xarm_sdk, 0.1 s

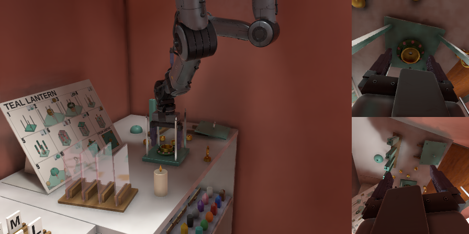R 360 -290 290, 0 0 -100, -80 -60 0, 94. L 241 5 51, 0 0 -100, -96 -28 0, 88. Base. Camera -463 950 522, 55 -78 -30, -82 -57 0
right.set_servo_cartesian([360.1, -289.5, 290.3, -179.9, 0.0, -53.0])
right.set_gripper_position(850)
left.set_servo_cartesian([240.6, 4.9, 51.4, -180.0, -0.1, -73.5])
left.set_gripper_position(795)
base.move(0.0, 0.0, 0.0)

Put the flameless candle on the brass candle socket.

right.set_servo_cartesian([360.0, -289.4, 290.3, -179.9, 0.0, -53.0])
left.set_servo_cartesian([240.9, 5.4, 100.3, -179.9, -0.1, -73.5])
base.move(0.0, 0.1, 0.0)
